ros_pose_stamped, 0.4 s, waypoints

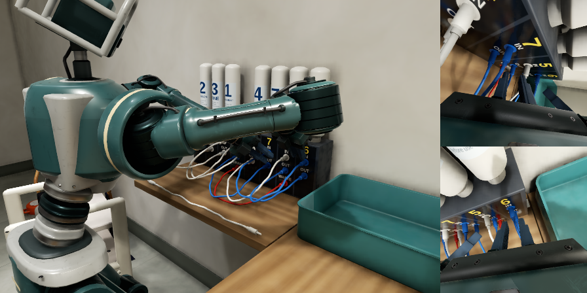R 551 -274 959, 60 1 -80, -9 -99 -8, 22. L 555 -154 920, 62 -50 -60, 8 -72 69, 22. Base. Camera -294 -739 1273, 69 66 -29, 69 -73 -1
right_pose: {position: {x: 0.5510, y: -0.2736, z: 0.9587}, orientation: {x: -0.947, y: 0.054, z: -0.315, w: 0.026}}
right_gripper: {position: 0.0221}
left_pose: {position: {x: 0.5550, y: -0.1543, z: 0.9202}, orientation: {x: 0.881, y: 0.157, z: 0.291, w: 0.338}}
left_gripper: {position: 0.0219}
base: {forward: 0.0000, left: 0.0000, turn_left: 0.000}

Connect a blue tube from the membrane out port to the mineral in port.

right_pose: {position: {x: 0.4998, y: -0.2745, z: 0.9644}, orientation: {x: -0.927, y: 0.213, z: -0.308, w: -0.034}}
left_pose: {position: {x: 0.5037, y: -0.0642, z: 0.9559}, orientation: {x: 0.884, y: 0.298, z: 0.293, w: 0.211}}
left_gripper: {position: 0.0220}
base: {forward: -0.0001, left: 0.0000, turn_left: 0.000}
